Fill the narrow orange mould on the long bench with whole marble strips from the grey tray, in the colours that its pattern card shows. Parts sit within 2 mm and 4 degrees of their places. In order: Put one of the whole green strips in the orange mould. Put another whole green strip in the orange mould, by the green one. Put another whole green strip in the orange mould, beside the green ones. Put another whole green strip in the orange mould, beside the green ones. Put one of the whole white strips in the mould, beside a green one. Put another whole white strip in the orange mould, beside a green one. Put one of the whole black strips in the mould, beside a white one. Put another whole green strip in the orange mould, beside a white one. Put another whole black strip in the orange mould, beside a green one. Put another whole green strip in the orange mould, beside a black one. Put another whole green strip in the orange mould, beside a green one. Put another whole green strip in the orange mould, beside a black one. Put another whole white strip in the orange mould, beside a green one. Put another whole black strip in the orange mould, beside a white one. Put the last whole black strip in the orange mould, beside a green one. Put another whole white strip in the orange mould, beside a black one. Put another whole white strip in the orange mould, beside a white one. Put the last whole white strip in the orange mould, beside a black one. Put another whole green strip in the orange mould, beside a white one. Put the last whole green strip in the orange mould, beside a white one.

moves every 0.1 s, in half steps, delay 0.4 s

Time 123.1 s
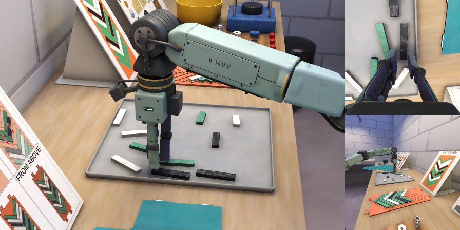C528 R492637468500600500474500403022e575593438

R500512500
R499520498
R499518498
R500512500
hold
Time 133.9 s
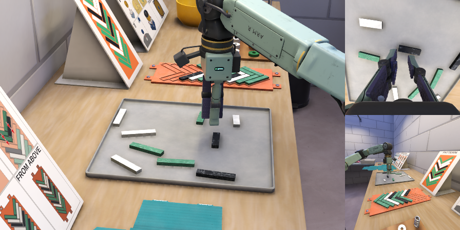C528 R521631499499600501504501400022e580590436

R516514424498516501500
R507514459498510501500
R502510487
R500506500
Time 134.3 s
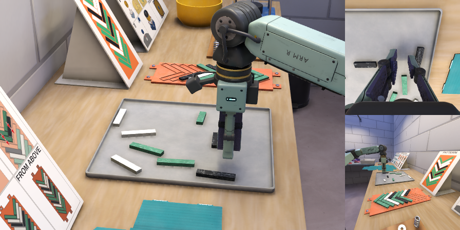C528 R527634471500600501483501401022e602590427

hold
hold
hold
R496510501
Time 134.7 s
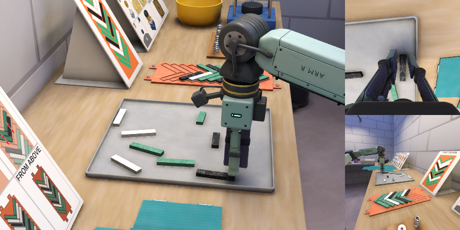C528 R529637463500600500477500403022e608594425

R494520502
R496520501
R500512500
R502506499
R500502500
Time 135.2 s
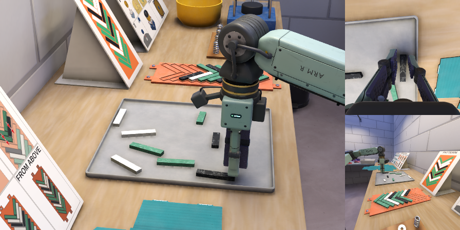C528 R528637463500600500478500403022e608594425

hold
R500500500500500500479
hold
hold
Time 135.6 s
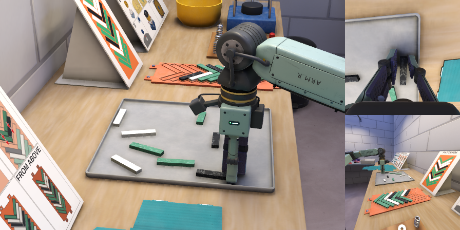C528 R528641464500600500478500403022e608596424

hold
hold
hold
hold
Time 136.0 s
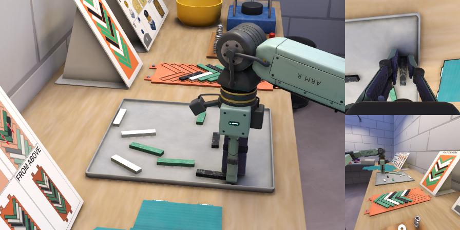C528 R528641464500600500478500403015e608596424

hold
R500482500
R499466504500504500500
R497472522500518500500
R495484546501536497500e474478511
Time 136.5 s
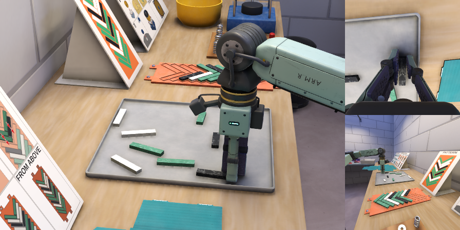C528 R528641464500600500478500403015e608596424

R490490574501558497500e460470518
R488490598502578499500e440482521
R488492610501586497500
R487492613503588497500
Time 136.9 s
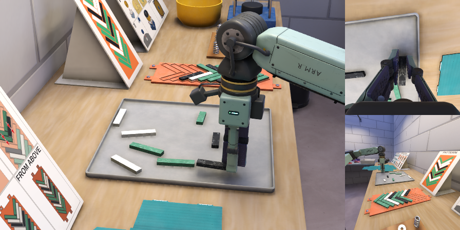C528 R528636466500600500472500404014e606594425

R486492615503592497500
R488494615501592497500e412490552
R488496615501590497500e420476560
R486494617501594497500e414486569
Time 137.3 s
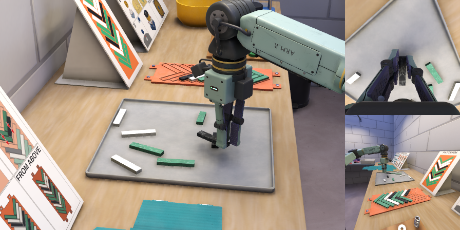C528 R525634485502600500426501432014e593590430

R486496617501594497500
R487498613499590498500
R488500615499592498500
R486500617499594498500e431492599
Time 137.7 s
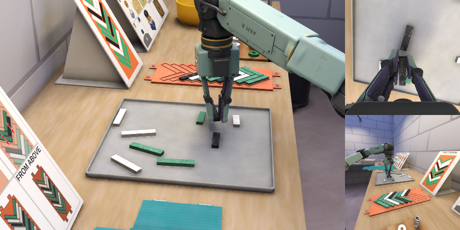C528 R523632511504600498400504496014e574588441

R487502613497590499500e448478599
R487502613498590501500e451490602
R486504615499592503500
R486506615501592502500
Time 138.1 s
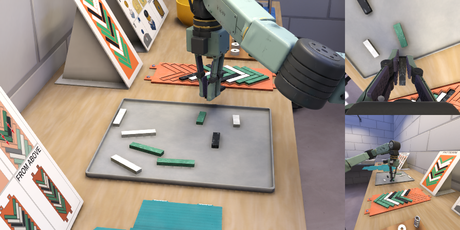C528 R520631536504600494422507562014e554589460

R486506615499594503500
R486506615499592503500
R484506618499592503500
R484508612499588504500
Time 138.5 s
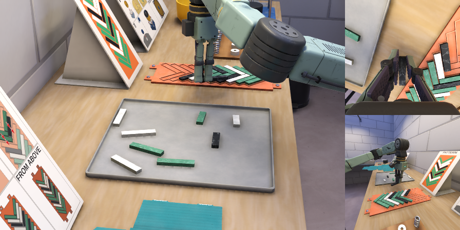C528 R517632562500600490480510598014e543587483

R487510589501572504500
R490510563501552502500
R494508532503528501500
R496508508
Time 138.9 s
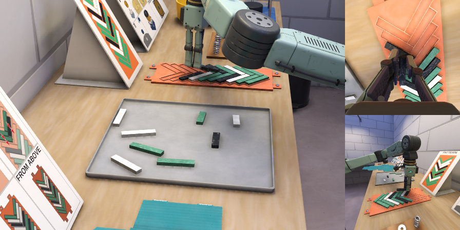C528 R514633588493599491549511587014e537590507

hold
hold
hold
R500512500
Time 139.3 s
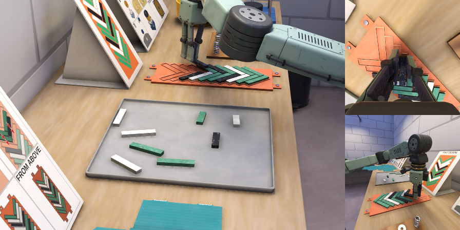C528 R512635603489599495579512560014e537593519

R502522499498500501500
R503520497
R505508496497500499500
R504504499500500494500
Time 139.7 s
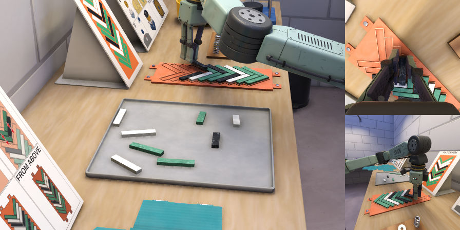C528 R512636602489599496579512560014e537593518

R503506503500500489500
R501506502508500487500
R496506499512500485500
R495504498509498488500
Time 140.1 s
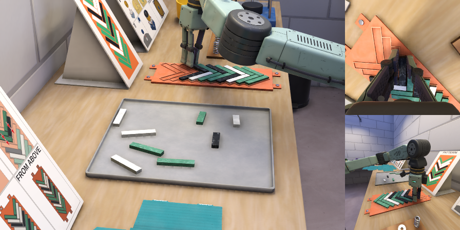C528 R512639602489599494579512560014e536594518

hold
hold
R497502499500500500510
R497502499500500500507
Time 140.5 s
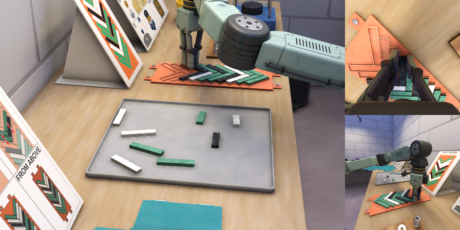C528 R512640602498600499580502560014e536597517

hold
hold
R501496502
R501482502
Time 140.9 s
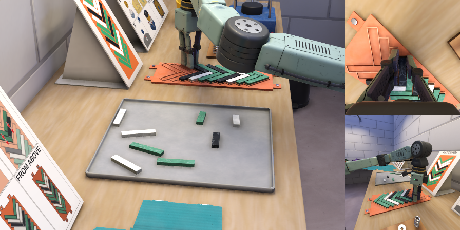C528 R512640602500600500580500561014e535598517

R494474489500492500500
R484476466500474500500
R468478439500454500500
R455480414500434500500
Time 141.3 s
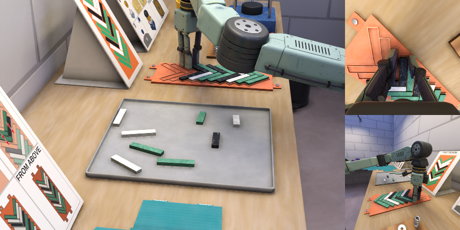C528 R512640602500600500580500561022e535598517

R446484396500420500500
R444486390500414500500
R443488387497410499500
R443492387497412499500
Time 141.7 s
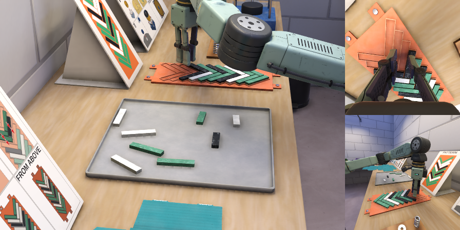C528 R508635595500600500567500574022e536595511

R440496385500410500500
R440498383500410500500
R442502385498410501500
R443506387498412501500
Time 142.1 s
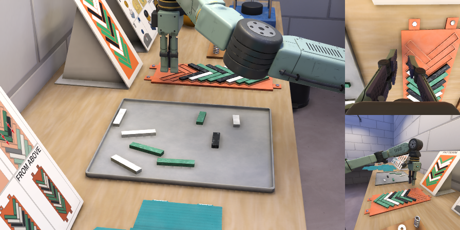C528 R496632571500600500509500600022e538592494

R444510388500414500500
R442514385500412500500
R449516404498422501500
R460518423498438501500
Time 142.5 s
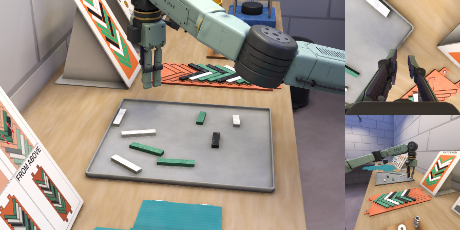C528 R483631546500600500443500582022e542591481

R474516452499462503500
R488512479499484503500
R499508498
R501504502
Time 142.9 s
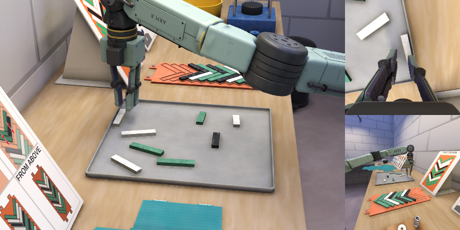C528 R471634522501600500405501532022e545591474

hold
hold
hold
R517500505497500486500
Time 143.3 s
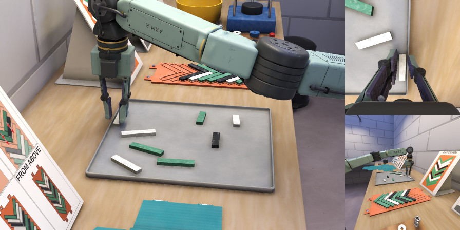C528 R468637516500600500401500515022e545593472

R530502506496500476500
R521510505498500482500
R509516501
R508512499499500498500
R512504498
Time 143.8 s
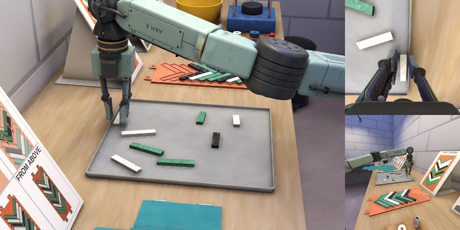C528 R469637516504600499401504515022e545593474

R514502497
R514502497
R516502497
R514502497
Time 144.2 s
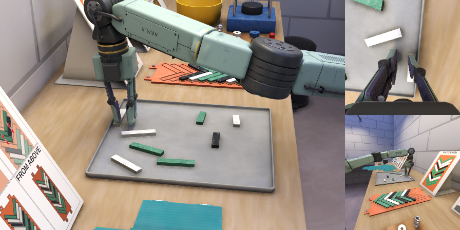C528 R473639517512599498402512515022e544594475

R508496499
R500490500501500502500
R484488497502500512500
R470490494504500522500
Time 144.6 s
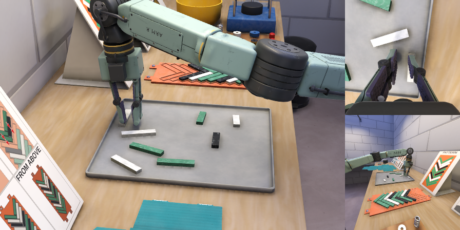C528 R476639516512599498402512515022e545593472

R479496495502500518500
hold
R498500501
hold
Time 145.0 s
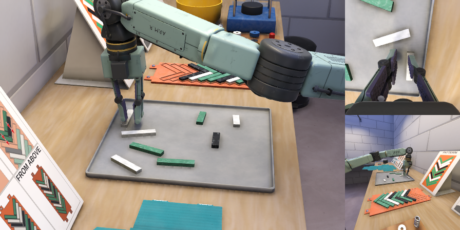C528 R475637516508600499401508515022e547593470

R500502500
R500510500
R500518500
R500518500
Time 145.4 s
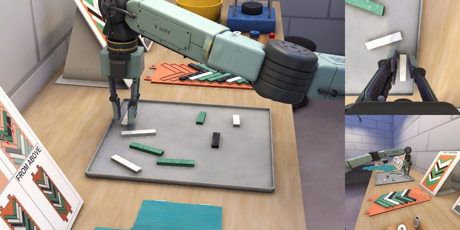C528 R473637515500600500401500515022e548592468

R500512500
R500506500
hold
R502500499502500499479
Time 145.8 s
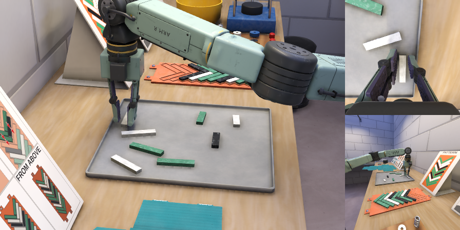C528 R472639515500600500401500515022e548593467

hold
R500500500
hold
hold
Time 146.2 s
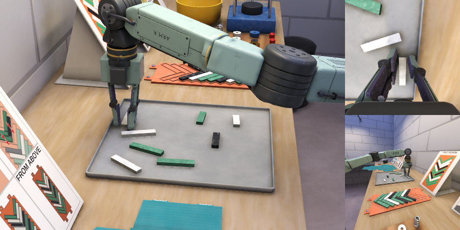C528 R472641515500600499401500515022e548594467

hold
hold
hold
R500484500
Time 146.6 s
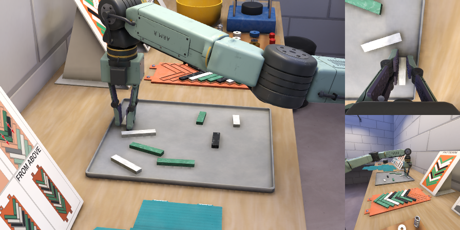C528 R473640515500600500401500515015e548594467

R501468504500504500500
R508468523499518498500
R517480547497534499500
R529486577497556497500
R538486597497574497500
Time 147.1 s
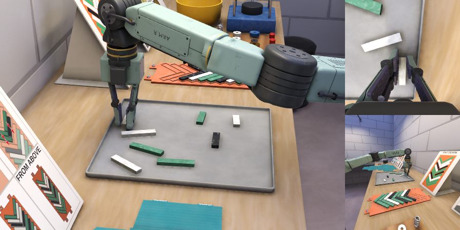C528 R473639515500600500401500515015e548593467

R542488612497584497500
R545490616497588497500
R545492614497588497500
R543494614497588497500
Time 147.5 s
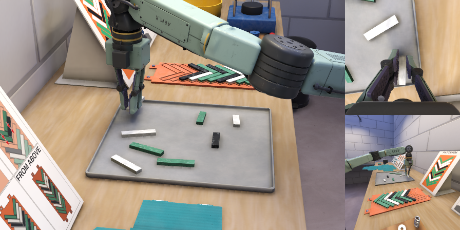C528 R476634525501600499408502540015e546591472

R543498616497588499500
R543502614496586501500
R543504616496588501500
R543506614496588501500
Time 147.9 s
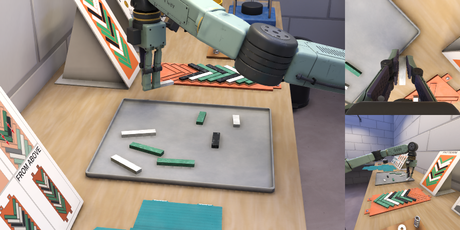C528 R486632549501600495452505588015e541590484

R542508612497588503500
R544508612499586503500
R534510590499568503500
R523512564501550502500
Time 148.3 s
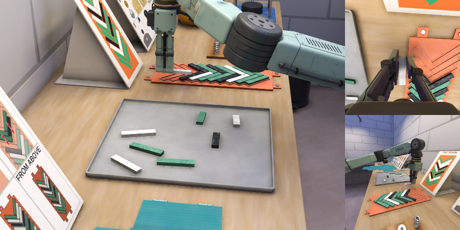C528 R496632576497600492519509598015e538590502

R512512534501528502500
R504510511
hold
hold
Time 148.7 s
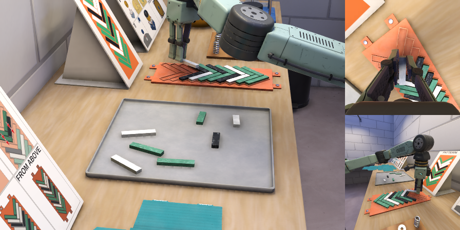C528 R505634599490599493572512569015e537591518

hold
R499512498
R501522497500498500500
R503518497
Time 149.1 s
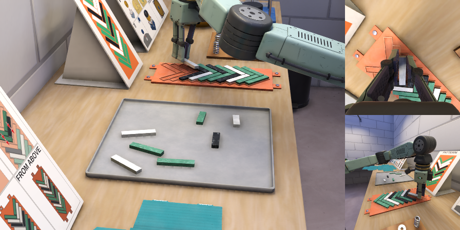C528 R506636603489599495579512560014e537593521

R505508496499500498500
R504504499498500494500
R503504501501500491500
R501506502508500487500
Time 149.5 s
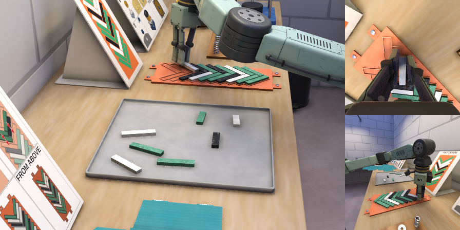C528 R506639603489599495579512560014e537594520

R496506499511500483500
R495502498509500488500
hold
hold
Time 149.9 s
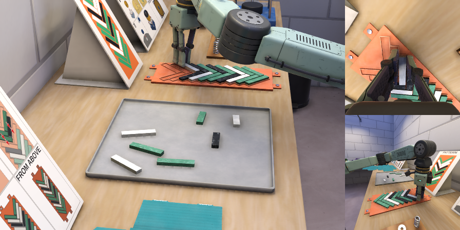C528 R507639603494600495580508560014e536595521

hold
hold
R498502501500500500510
R498502501500500500507
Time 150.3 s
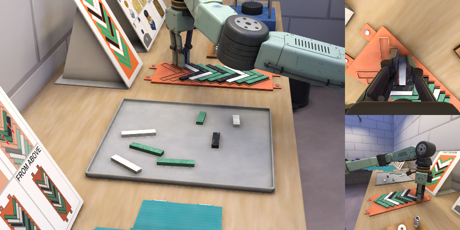C528 R506640603500600501580499560014e536597519

hold
hold
R502492499
R502480499
R496474489500496500500
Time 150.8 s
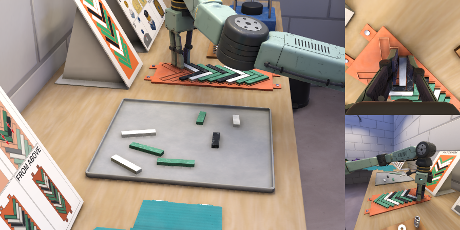C528 R506640603500600500580499560021e536597519

R489478468500490500500
R481482439500480500500
R472484414500474500500
R466484398500468500500
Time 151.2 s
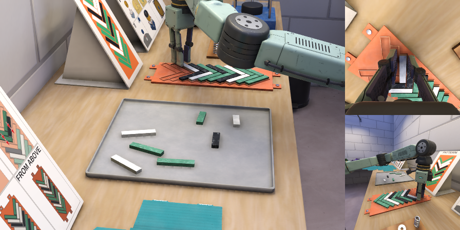C528 R506637602500600500580500560022e536596519

R462486388499464498500
R462488388499466498500
R461492384500464500500
R462494386498464501500e525484421
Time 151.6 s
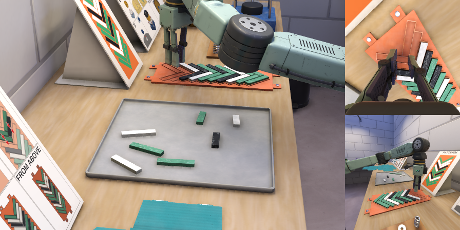C528 R501634587500600501569500573022e536594509

R461498384497464499500e530476428
R464500387499466498500e528486435
R464502386500466500500
R462506386500464500500
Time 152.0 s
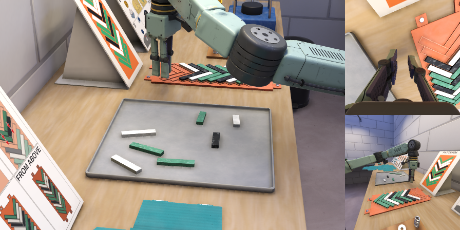C528 R493631562500600501546499589022e539593490

R462508386500464500500
R461512384498464501500
R462512386498464501500
R466514399499468498500
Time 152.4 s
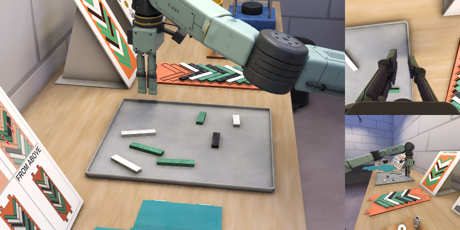C528 R485631537500600501522499598022e545590475

R475516422499476498500
R484516455498486501500
R493512481
R499508496
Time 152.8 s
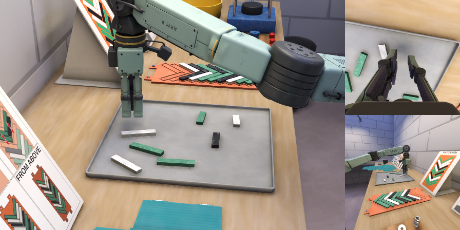C528 R476634512500600501494499600022e550592465

hold
hold
R500500500
hold
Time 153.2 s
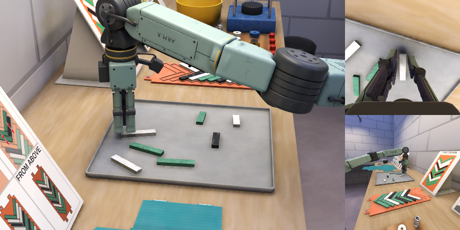C528 R473637504500600500485500599022e551594462

R500506500
R500514500
R500518500
R500514500
R500508500
hold
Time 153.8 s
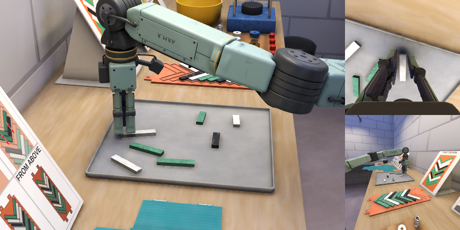C528 R473637504500600500485500599022e551594462

hold
R500500500500500500479
hold
hold
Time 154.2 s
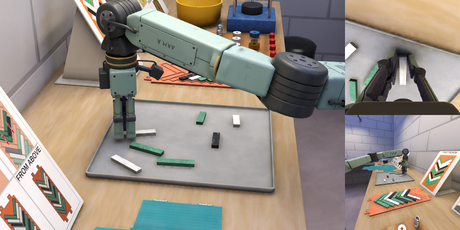C528 R473641504500600500485500599022e551596461

hold
hold
hold
hold
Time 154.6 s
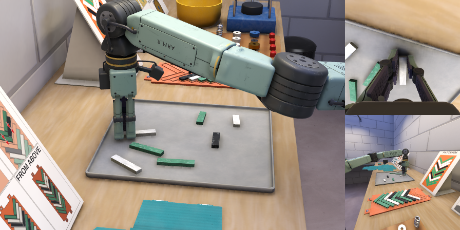C528 R473641504500600500485500599015e551596461

hold
R500484500
R501468504
R506468523498508501500
R512480547498516501500
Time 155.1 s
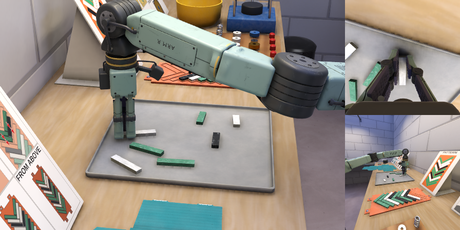C528 R473641504500600500485500599014e551596461

R520488574498522501500
R526488597498528501500
R529488611496534501500
R529490613496536501500
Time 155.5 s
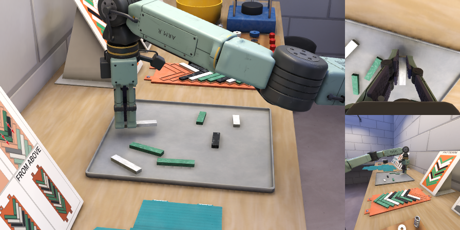C528 R474635507500600499489500599014e551593462

R531492616496536501500
R531494616496536501500
R530496615496534501500
R531498612499534503500
